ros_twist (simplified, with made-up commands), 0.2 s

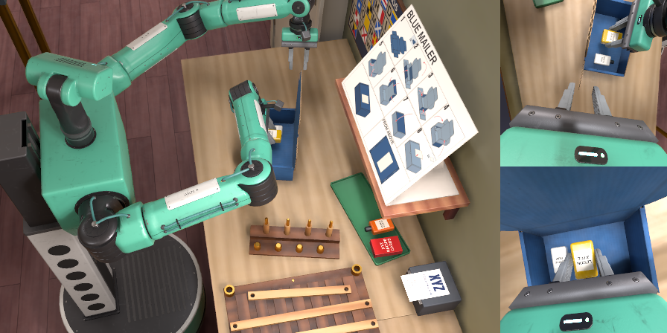R 607 117 943, 41 -13 -90, -32 -95 -1, 43. L 728 256 1096, -8 -29 -95, -95 30 -1, 35. Base. Camera 291 -955 2373, 12 55 -82, 97 -23 -1

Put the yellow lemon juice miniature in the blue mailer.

right_twist: {linear: {x: -0.002, y: 0.000, z: -0.154}, angular: {x: 0.00, y: 0.00, z: 0.00}}
right_gripper: {position: 0.041}
left_twist: {linear: {x: 0.000, y: 0.000, z: 0.000}, angular: {x: 0.00, y: 0.00, z: 0.00}}
left_gripper: {position: 0.035}
cmd_vel: {linear: {x: 0.000, y: 0.000}, angular: {z: 0.00}}
